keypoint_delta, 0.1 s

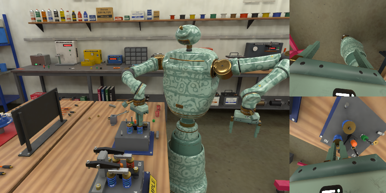R -38 497 906, 0 100 0, -64 0 77, 13. L 528 525 831, -1 100 0, -92 -1 38, 110. Base. Camera 661, 0 35 94, 100 1 0

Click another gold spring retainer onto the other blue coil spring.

R500513500 L500500500 B500500500
